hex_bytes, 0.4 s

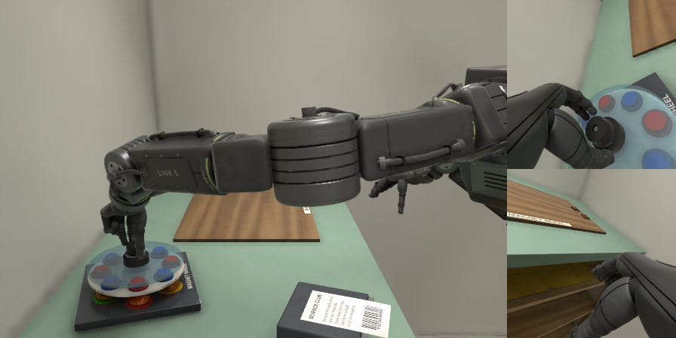R 370 417 1116, -35 93 -3, -58 -20 79, 81, tips 13 -10 103, 18 89 104, 3 90 105, -11 90 102, -24 88 86. L -218 337 693, 0 100 0, 55 1 -84, 49, tips 13 -9 105, 20 -70 105, 5 -71 105, -9 -34 53, -18 -33 48. Base. Camera 430, 0 27 96, 100 1 0

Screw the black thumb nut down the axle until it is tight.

80080080080080080000080080080080080080080080080080080080080080080082A8236947FC8047C866580080080080080080080080080080180F812803801811800800800
